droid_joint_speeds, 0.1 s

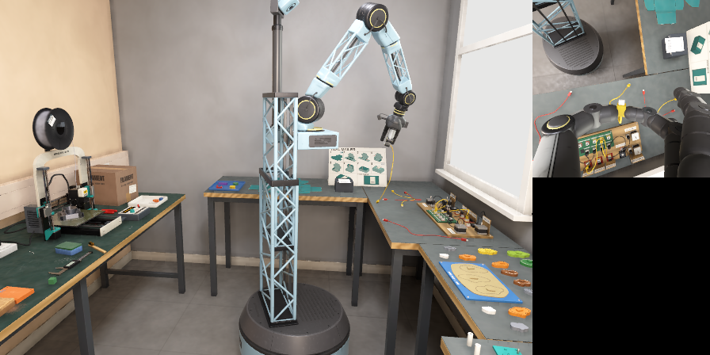R joints 31 30 37 124 0 39 -57, 544 83 379, -14 29 -95, 51 84 18, 8, tips 0 -17 157, 30 95 176, 0 15 159, -30 94 176. Torso joints 738. Base. Camera -506 -1774 635, 19 96 -21, 98 -19 0

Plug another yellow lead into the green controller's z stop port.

[0.13, 0.37, -0.08, -0.21, -0.41, -0.05, -0.59, 1.00, 0.000, 0.000, 0.000, 0.000, 0.000, 0.000, 0.000, 0.000, 0.000, 0.000, 0.000, 0.000, 0.000, 0.000, 0.000, 0.00]
